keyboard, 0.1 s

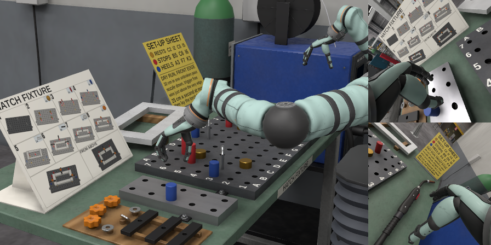R 486 434 1976, 0 100 0, -82 0 57, 81, tips 13 -10 103, 18 89 104, 3 90 105. L -21 536 1325, 0 100 1, 99 0 -17, 40, tips 13 -13 104, 18 -66 105, 3 -66 105. Base. Camera 623, 0 32 95, 100 0 0

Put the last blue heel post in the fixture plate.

L> a3 f7 s18 q1
